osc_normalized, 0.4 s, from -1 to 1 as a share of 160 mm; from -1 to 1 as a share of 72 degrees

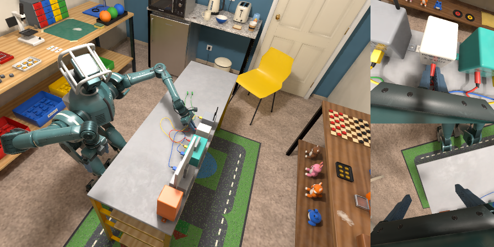R 338 -340 262, 0 0 -100, 0 100 0, 110. L 627 265 43, 63 0 -78, 1 -100 1, 11. Base. Camera 845 -766 1160, -19 67 -72, 92 38 11

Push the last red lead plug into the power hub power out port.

[0.000, 0.000, 0.000, 0.000, 0.000, 0.000, -1.00, 0.026, 0.001, -0.007, 0.000, 0.000, 0.000, 1.00, 0.000, 0.000, 0.000]
